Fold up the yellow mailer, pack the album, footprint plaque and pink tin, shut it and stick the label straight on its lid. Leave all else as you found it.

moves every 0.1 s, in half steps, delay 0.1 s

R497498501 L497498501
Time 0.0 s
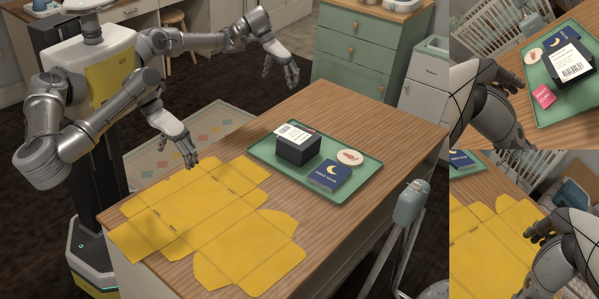C538 R464701502500600500581500442104t509490633i525612635m507613635r489613631e391664448 L547698605500600500419500558104t509510633i525388635m507387635r489387631e506697691

R497494501 L497492501
R497480501e500484500 L497478501e502482497
R498462499e500466500 L497462501e502464497
R496450499e500456500 L496448499e503454495
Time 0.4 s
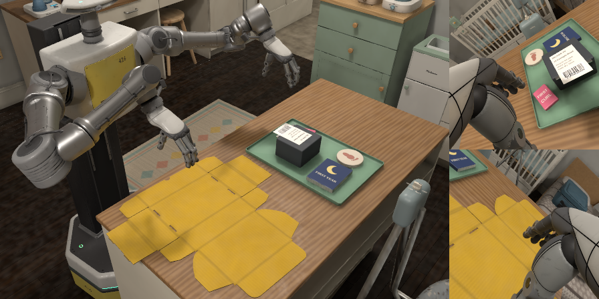C538 R464698502500600500582500442104t509490633i525612635m507613635r489613631e391662448 L547695605500600500419500558104t509510633i525388635m507387635r489387631e506695691

R496448499e500456500 L496448499e503454495
R498450499e500454500 L498450499e502454497
R498456499e500458500 L498454499e501456498
R497466501e498464499 L497464501e498462499
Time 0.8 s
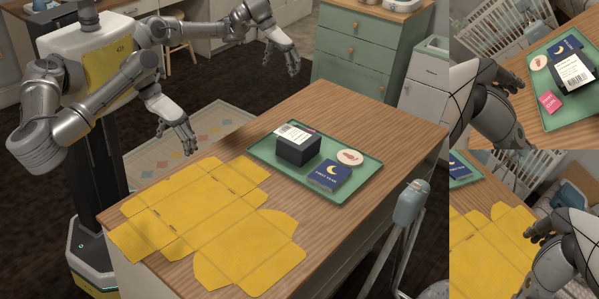C538 R464688501500600500582500442104t509490633i525612635m507613635r489613631e391652448 L547685605500600500419500558104t509510633i525388635m507387635r489387631e506685691

R497482501 L496482499
R497494501 L496494499
hold
hold
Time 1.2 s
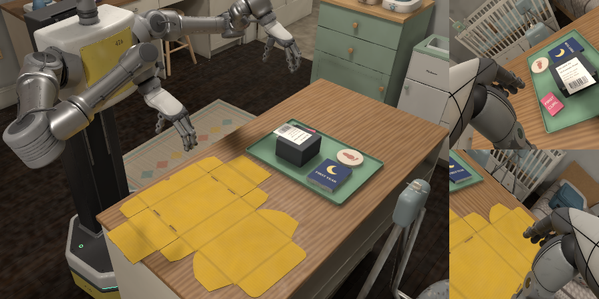C538 R464685502500600500582500442104t509490633i525612635m507613635r489613631e391647448 L547682605500600500419500558104t509510633i525388635m507387635r489387631e506680691

hold
hold
B495500500
B483499500
B469497501
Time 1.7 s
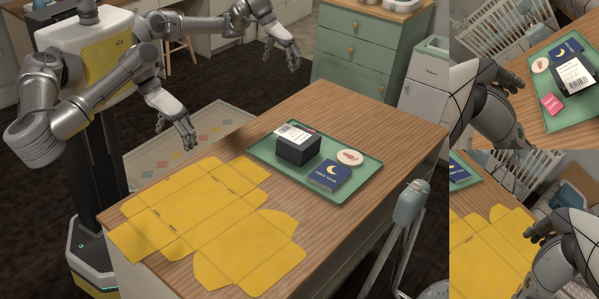C538 R464685502500600500582500442104t509490633i525612635m507613635r489613631e391647448 L547682605500600500419500558104t509510633i525388635m507387635r489387631e506680691

B457496501
B447496502
B441496502
B439495502
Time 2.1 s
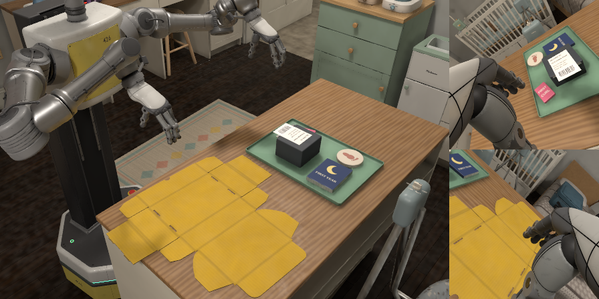C538 R449684511500600500582500442104t509490633i525612635m507613635r489613631e376647457 L531681614500600500418500558104t509510633i525388635m507387635r489387631e490680701

B440495501
B445496501
B453497501
B464497501
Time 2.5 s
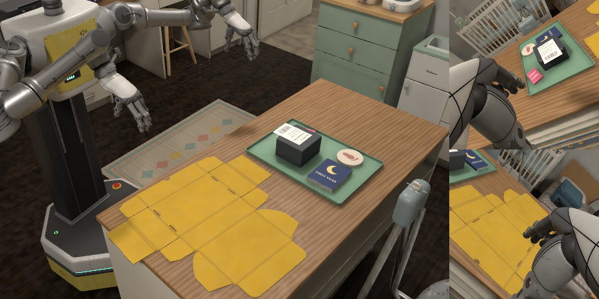C538 R427684525500600500582500443104t509490633i525612635m507613635r489613631e355647470 L509681628500600500418500557104t509510633i525388635m507387635r489387631e468680714

B476498501
hold
hold
hold
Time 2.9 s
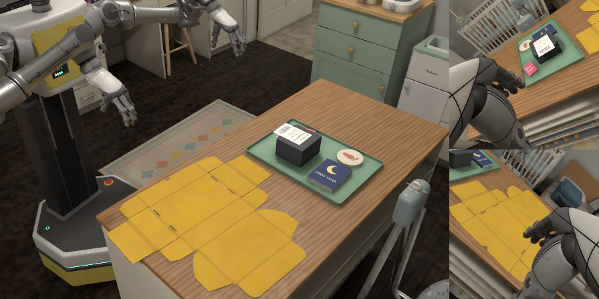C538 R418684531500600500582500443104t509490633i525612635m507613635r489613631e346647476 L499681635500600500418500557104t509510633i525388635m507387635r489387631e458680720

hold
hold
hold
hold
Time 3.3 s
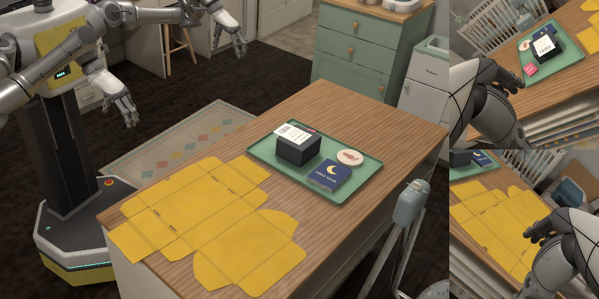C538 R419685530500600500582500443104t509490633i525612635m507613635r489613631e346647476 L501682634500600500418500557104t509510633i525388635m507387635r489387631e459680720

hold
hold
hold
R495500489527506492500 L506510458501506498500
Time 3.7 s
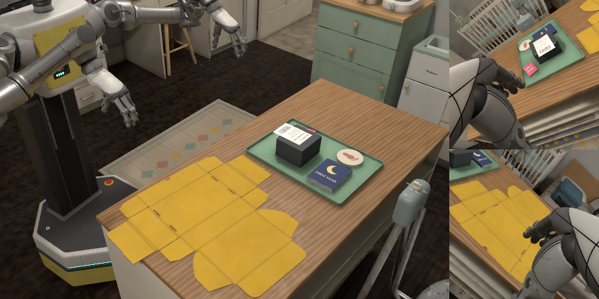C538 R419685530500600500582500443104t509490633i525612635m507613635r489613631e346647476 L500682634500600500418500557104t509510633i525388635m507387635r489387631e459680720

R496504478556514484500 L516526415503512499500
R496510463569518483500 L518532390504514501500
R497512465569520486500 L520532391504512498500
R497512472568522488500 L521532396502512497500
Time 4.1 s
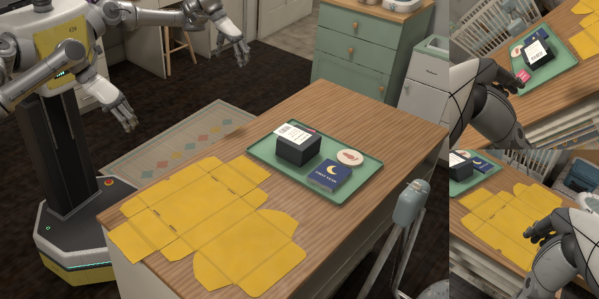C538 R419685528508595531578513439104t509490633i525612635m507613635r489613631e331656472 L504686620499600502422498563104t509510633i525388635m507387635r489387631e465681708

R497510479569522490500 L521532399501514498500
R497512479570522496500 L521532399501514498500
R498514477569522500500 L521532396501514498500
R498516477568522502500 L521532396501514498500
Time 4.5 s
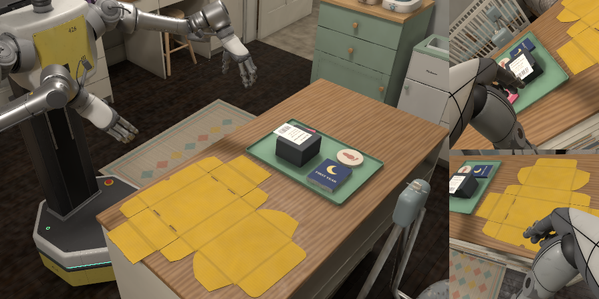C538 R419687524521568571569541441104t509490633i525612635m507613635r489613631e314669472 L509694598500600505428496570104t509510633i525388635m507387635r489387631e472685689

R499516480569522505500 L521534396502514497500
R498514482569520508500 L521534396502514497500
R498514484568520509500 L521532396501514498500
R500516486569520512500 L521532399501514498500
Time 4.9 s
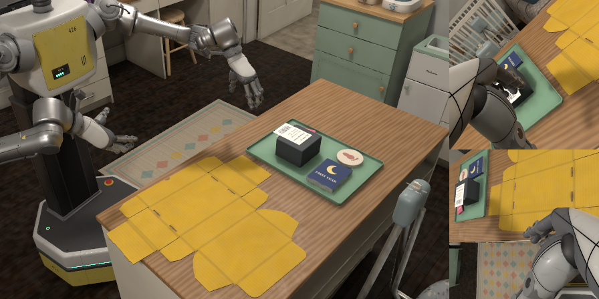C538 R420688520532527591559570459104t509490633i525612635m507613635r489613631e306683475 L514701575501600508436495577104t509510633i525388635m507387635r489387631e475686669

R499516487568518514500 L521532399501512498500
R499516487567516515500 L521532399502512497500
R501514488567514515500 L523532397502514497500
R499514490568514517500 L521534399501514498500
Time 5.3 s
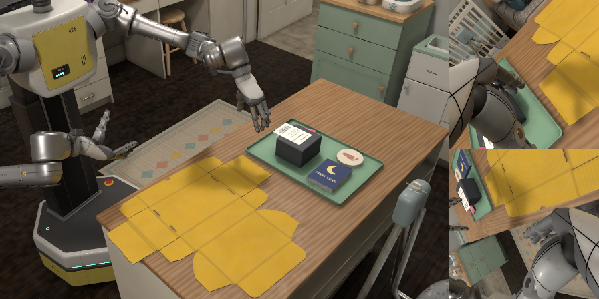C538 R421690516544485589546588493104t509490633i525612635m507613635r489613631e302698481 L519708553501599510444492582104t509510633i525388635m507387635r489387631e474684647

R499514490567514518500 L520538401499512497500
R500512493567512518500 L518552411499510497500
R500510493567512518500 L515568426499506497500
R501510491567510518500 L510588456
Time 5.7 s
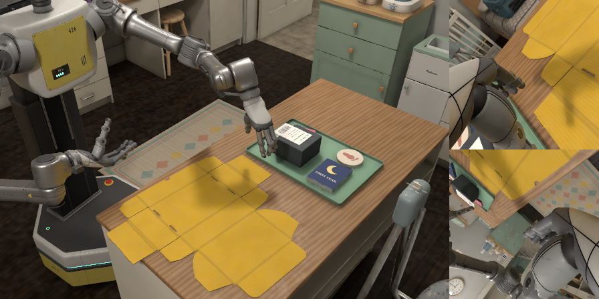C538 R421692513556451567535587534104t509490633i525612635m507613635r489613631e299710489 L524717532502599512452490587104t509510633i525388635m507387635r489387631e468679624

R501510488567510518500 L503594485
R502510489567512518500 L500564500
R502508489565512517500 L499522504
R501510484565512517500
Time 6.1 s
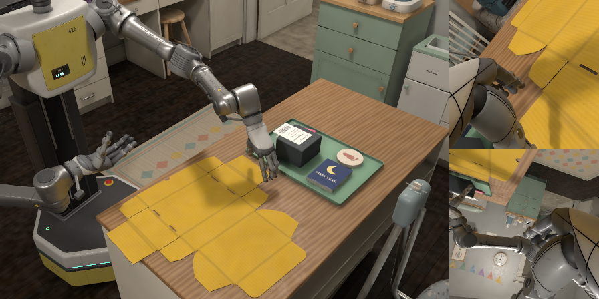C538 R422694508569435532528565571104t509490633i525612635m507613635r489613631e296721497 L526734526503599512452491587104t509510633i525388635m507387635r489387631e462682614

R502510479567514518500
R506512473565520517500
R507514464562524519500
R512520443548532522500
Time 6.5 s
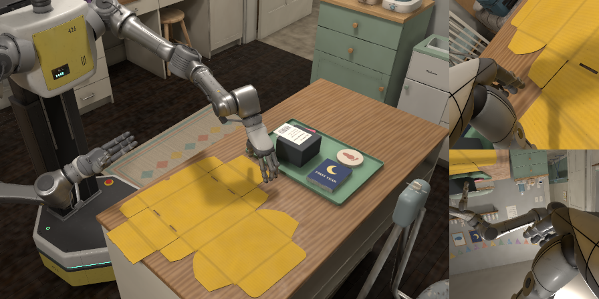C538 R424697500580442486532523592104t509490633i525612635m507613635r489613631e292731509 L526735526504599512452491587104t509510633i525388635m507387635r489387631e462683614

R517526425533536527500
R518530411519536529500
R520530405511532531500
R519524414523530534500
